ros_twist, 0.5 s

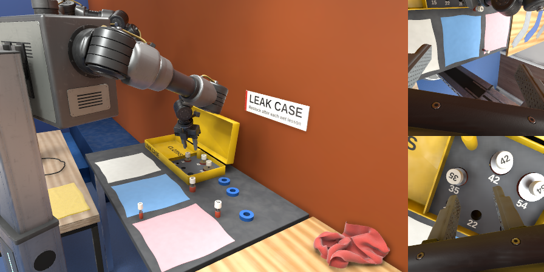R 593 -46 921, 34 10 -94, 28 -96 0, 44. L 536 177 1256, -16 -63 -76, -47 -63 62, 110. Base. Camera -350 -877 1427, 74 59 -34, 63 -78 1

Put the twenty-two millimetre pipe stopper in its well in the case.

right_twist: {linear: {x: -0.124, y: -0.180, z: -0.002}, angular: {x: -0.01, y: 0.00, z: 0.08}}
right_gripper: {position: 0.044}
left_twist: {linear: {x: 0.000, y: 0.000, z: 0.000}, angular: {x: 0.00, y: 0.00, z: 0.00}}
left_gripper: {position: 0.110}
cmd_vel: {linear: {x: 0.000, y: 0.000}, angular: {z: 0.000}}
